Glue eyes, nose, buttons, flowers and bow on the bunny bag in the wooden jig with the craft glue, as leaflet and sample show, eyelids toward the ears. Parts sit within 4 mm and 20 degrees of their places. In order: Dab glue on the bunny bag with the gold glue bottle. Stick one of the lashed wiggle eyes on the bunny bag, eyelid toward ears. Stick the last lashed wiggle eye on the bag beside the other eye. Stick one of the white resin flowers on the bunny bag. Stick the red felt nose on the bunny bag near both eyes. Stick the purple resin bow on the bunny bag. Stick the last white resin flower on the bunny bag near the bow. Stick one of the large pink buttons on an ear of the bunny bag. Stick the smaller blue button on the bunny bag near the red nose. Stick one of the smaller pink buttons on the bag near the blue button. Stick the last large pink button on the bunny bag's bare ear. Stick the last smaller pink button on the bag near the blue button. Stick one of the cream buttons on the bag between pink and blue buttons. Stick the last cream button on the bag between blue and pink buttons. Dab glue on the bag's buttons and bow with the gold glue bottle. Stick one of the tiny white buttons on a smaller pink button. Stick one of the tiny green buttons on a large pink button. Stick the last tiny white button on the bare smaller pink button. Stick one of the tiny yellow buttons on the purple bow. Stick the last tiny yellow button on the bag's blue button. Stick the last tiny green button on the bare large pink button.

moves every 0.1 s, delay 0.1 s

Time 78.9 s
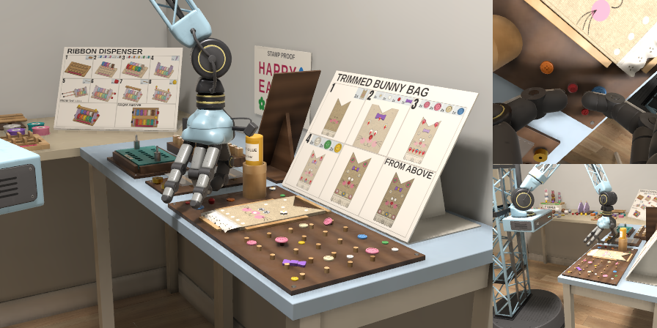C515 R486600570499600497456497410016t500479658i530619662m500518660r470625657e417439560

R500514499503504498500
R500509500
hold
R500502500
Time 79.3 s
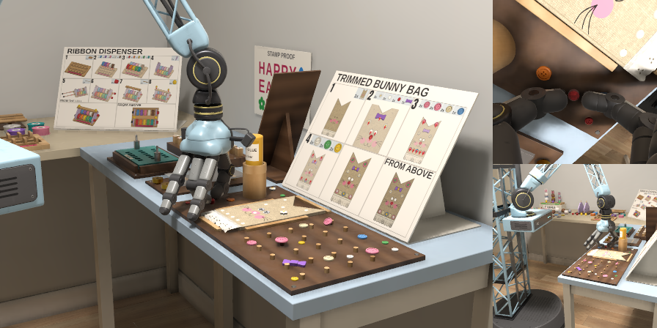C515 R486604570500600500453500412016t500479658i530619662m500518660r470625657e420440560

R500501499
hold
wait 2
Rt500503500i500506495m500497500
Rt500505500m500495500
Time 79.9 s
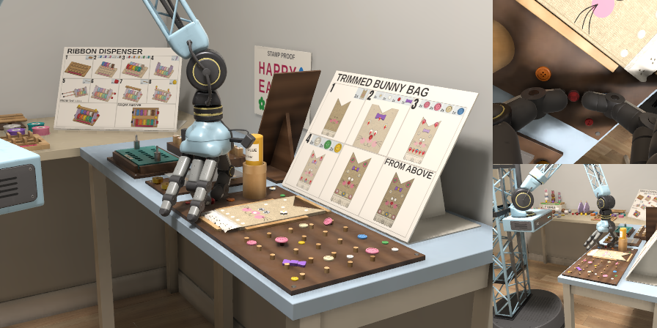C515 R486604570500600500453500412016t500479658i530619662m500518660r470625657e420440560

hold
Rt500504500m500495500
Rt500499500m500499500
Rt500500499i500499501m500497498r500498502
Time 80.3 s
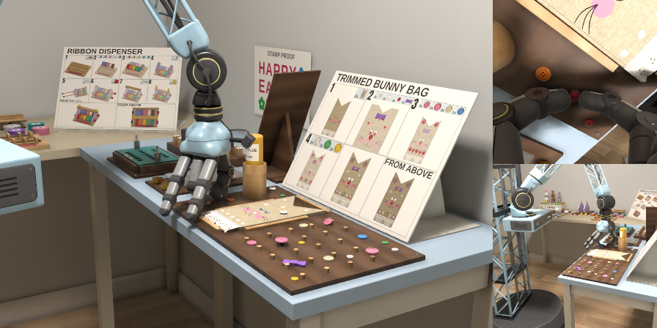C515 R486604570500600500453500412007t500483658i530624658m500514660r470625657e420440560

Ri500496503m500498498r500495504
Rt500502499i500495504m500497499r500494505
Ri500495504r500495504
Ri500493505r500493505
Ri500493505r500493505
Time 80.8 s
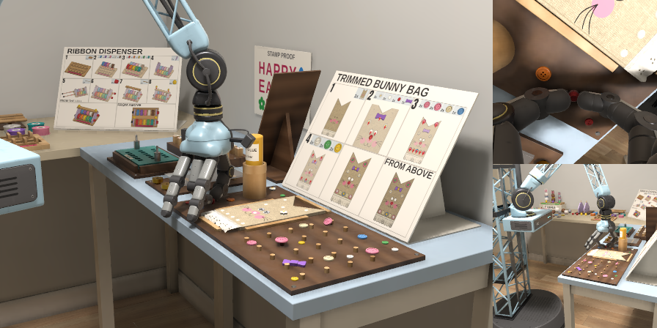C515 R486604570500600500453500412007t500483657i530619662m500513660r470619662e420440560

R500498500i500494504r500494505
R500494500
R502487497500499500500i500497502r500497502
R504478492500497500500r500501499
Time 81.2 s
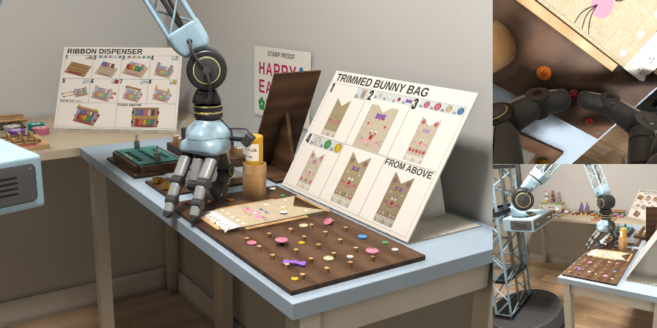C515 R486603570500600500453500412007t500483657i530612667m500513660r470613667e419439559

R511478482500493500500
R520487469500487501500r500500499
R532496463500479501500
R540500466500473501500r500498501
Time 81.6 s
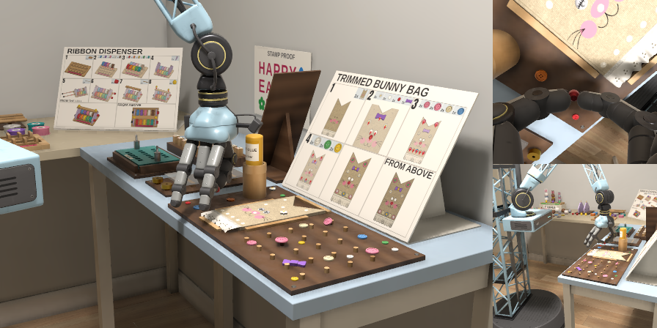C515 R492596560500600500466500406007t500483657i530611667m500513660r470612667e425434550

R540501474500472500500
R534505482500475500500
R523509488500482500500
R511513495
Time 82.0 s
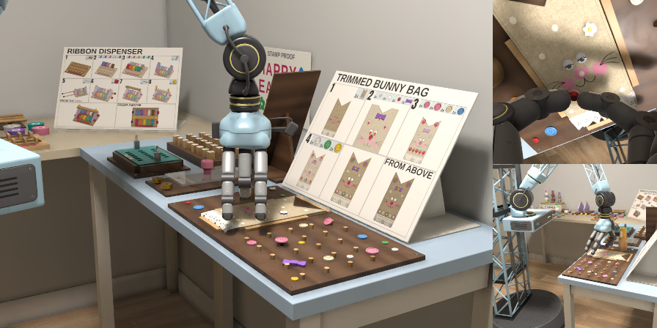C515 R508597550500600501504501400007t500483657i530611667m500513660r470611667e440436543

R503511499
hold
R499501499500500500500
hold
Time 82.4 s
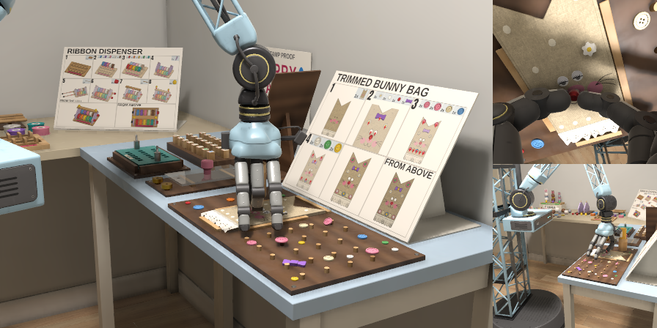C515 R509600549500600501508501400007t500483657i530611667m500513660r470611667e442437544

hold
R500501500
R501503499
R501504499
